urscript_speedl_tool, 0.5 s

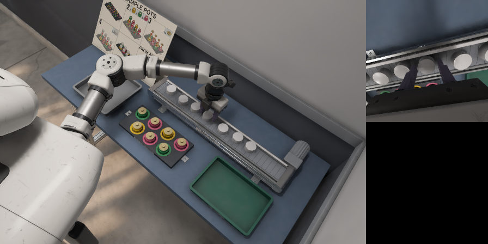R 171 915 675, -1 100 0, 75 1 -66, 50. Base. Camera 1004, 6 82 57, 100 -8 0

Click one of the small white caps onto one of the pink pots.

speedl(in_tool([-0.001, -0.001, -0.018, 0.00, 0.00, 0.00]), a=5)
rq_move(186)
set_base([0.000, 0.000, 0.000])
